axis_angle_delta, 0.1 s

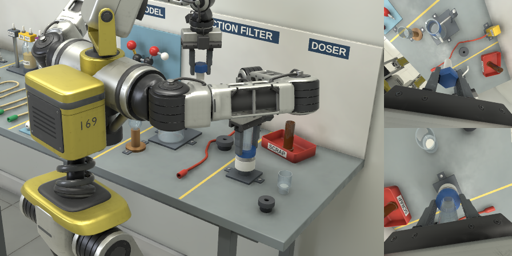R 441 -120 94, 0 0 -100, -100 2 0, 55. L 440 71 273, 0 0 -100, 81 -59 1, 36. Base. Camera -757 -1086 884, 64 63 -43, 71 -70 3

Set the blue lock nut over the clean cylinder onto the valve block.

right position: 0.0 0.2 -0.2; rotation: 0.01 -0.01 -1.00 28.0; gripper: 4.3
left position: 0.0 0.0 0.0; gripper: 0.0
base: 0.0 0.0 0.0
